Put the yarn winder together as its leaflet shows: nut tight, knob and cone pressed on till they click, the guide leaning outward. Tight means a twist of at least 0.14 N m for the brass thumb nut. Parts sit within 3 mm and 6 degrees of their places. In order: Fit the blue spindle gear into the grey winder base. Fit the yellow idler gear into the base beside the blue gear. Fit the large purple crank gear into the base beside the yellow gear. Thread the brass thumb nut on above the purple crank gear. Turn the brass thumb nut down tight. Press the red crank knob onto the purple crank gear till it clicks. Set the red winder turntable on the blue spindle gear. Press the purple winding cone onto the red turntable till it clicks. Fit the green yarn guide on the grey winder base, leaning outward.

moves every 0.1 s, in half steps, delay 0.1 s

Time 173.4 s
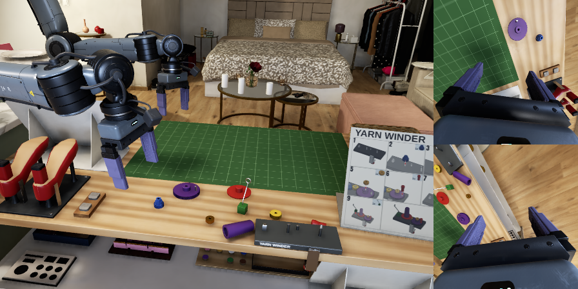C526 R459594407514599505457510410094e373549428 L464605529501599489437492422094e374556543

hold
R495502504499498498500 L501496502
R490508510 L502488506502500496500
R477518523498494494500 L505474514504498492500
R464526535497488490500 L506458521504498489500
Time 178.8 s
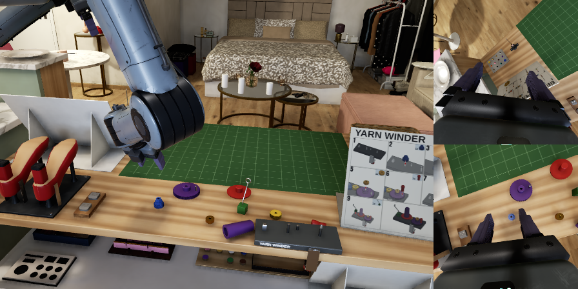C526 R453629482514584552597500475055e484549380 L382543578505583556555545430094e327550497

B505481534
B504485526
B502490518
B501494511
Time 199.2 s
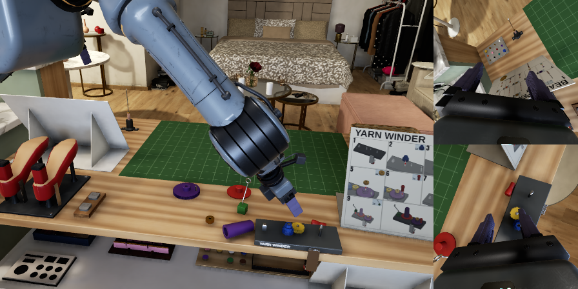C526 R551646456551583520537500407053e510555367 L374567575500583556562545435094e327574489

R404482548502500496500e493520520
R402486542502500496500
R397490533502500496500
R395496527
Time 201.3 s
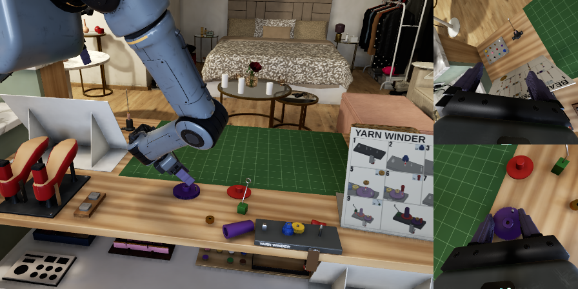C526 R478654502560577524537500407053e492573426 L374567575500583556561545435094e327574489

R500508500
R500516500
R499526498500498500500
R499534498
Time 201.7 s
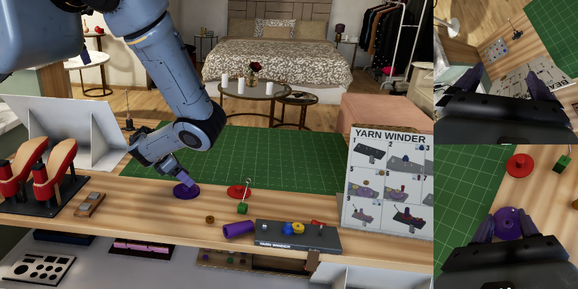C526 R478657502560577524537500407053e490574426 L374567575500583556562545435094e327574489

R500528500
R498516501500500500460
R500508500500500500460
R500504500500500500460
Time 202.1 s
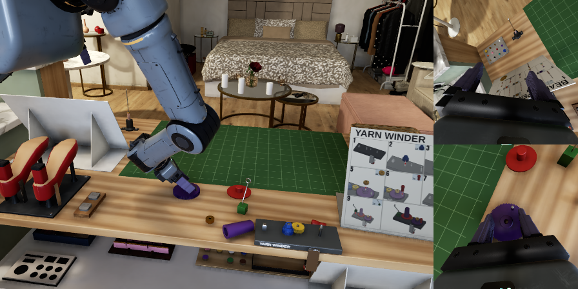C526 R478661502560577524537500407053e487575425 L374567575500583556561545435094e327574489

R500502500
hold
R500500500500500500460
hold
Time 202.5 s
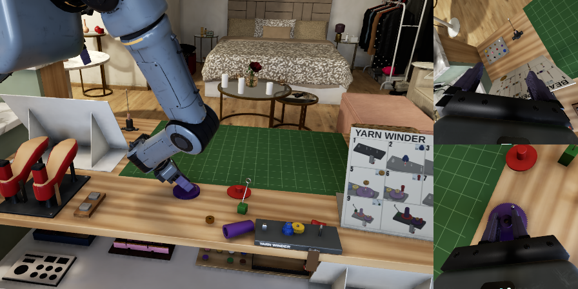C526 R478662502560576524537500407027e487576425 L374567575500583556561545435094e327574489

hold
hold
R500492500
R502482499
R506466498
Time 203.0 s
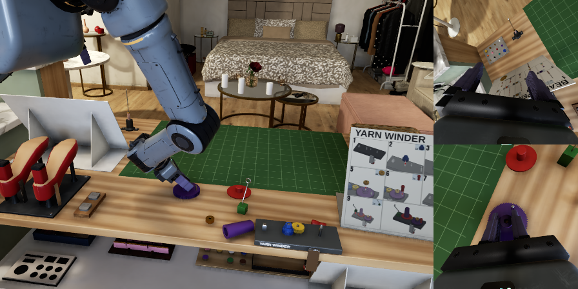C526 R478660501560577524537500407027e488575425 L374567575500583556561545435094e327574489

R511452494
R529446485
R546446475
R565450463
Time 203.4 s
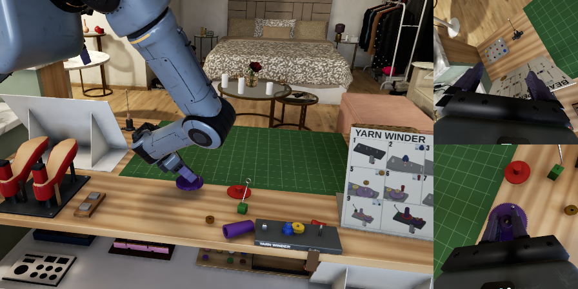C526 R484648498560577524537500407027e500570423 L374567575500583556561545435094e327574489

R576456455500498500500
R584460451
R584462449
R579470442e541470418
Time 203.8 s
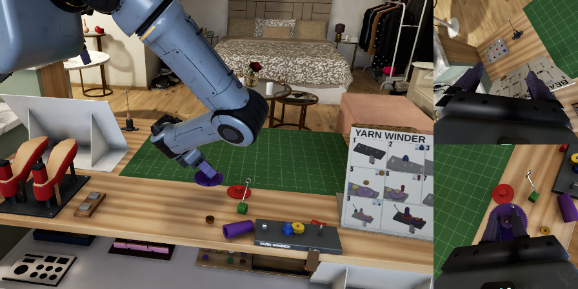C526 R502639487559577525538500408027e514562408 L374567575500583556561545435094e327574489

R576478435
R571488428
R573494427
R575498430500498500500
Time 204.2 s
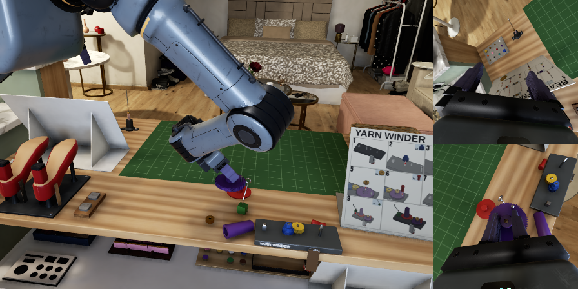C526 R518636471559577524538500408027e519555387 L374567575500583556561545435094e327574489

R578500441
R589500455
R596500467
R599502475
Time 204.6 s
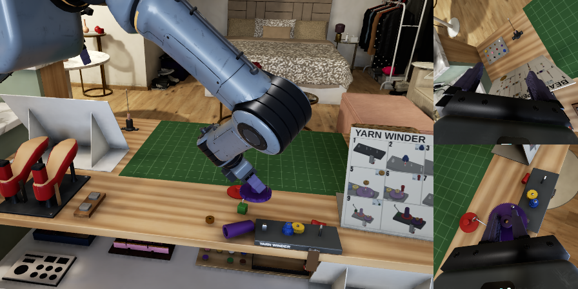C526 R537636460559577525539500408027e520547371 L374567575500583556561545435094e327574489

R597504476500498500500
R592512472e508478484
R589518465
R582526460
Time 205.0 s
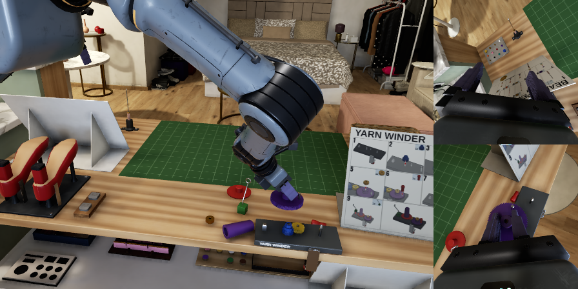C526 R558639453559577526540500408027e522541367 L374567575500583556561545435094e327574489

R578526458
R568526461
R556522468
R539516478
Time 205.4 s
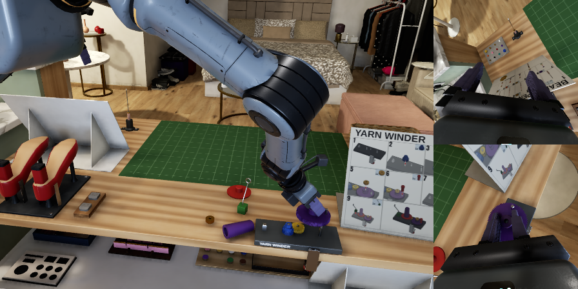C526 R573644445559577526540500408027e523540367 L374567575500583556561545435094e327574489

R525508486
R510504493
hold
hold
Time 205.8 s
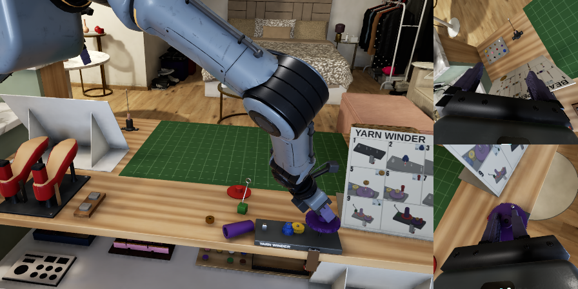C526 R576646443559577526540500408027e523540367 L374567575500583556561545435094e327574489

R500500500500498500500
hold
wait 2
R498500501
R498502501
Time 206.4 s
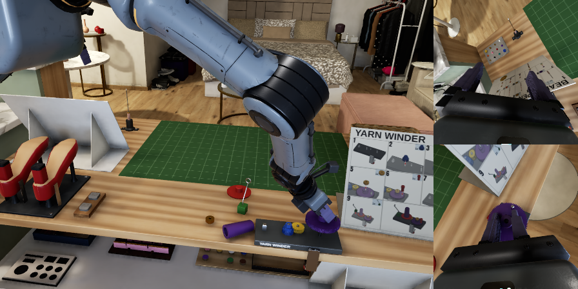C526 R576646443559577526541500409027e523540367 L374567575500583556561545435094e327574489

R498504501499500498500
R497506500
R497508500
R500508500
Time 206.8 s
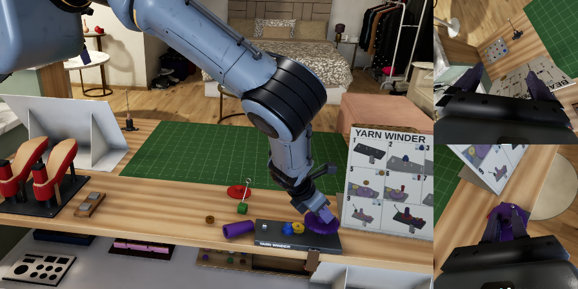C526 R575647443559577526541499409027e523541368 L374567575500583556561545435094e327574489

R502508499
R500510500
R500510500
R501510502
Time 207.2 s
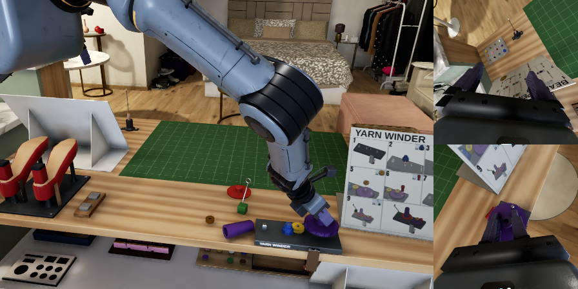C526 R576649443559576526541499409027e522543369 L374567575500583556561545435094e327574489

R501510502
R500510500
R499510498
R498510501
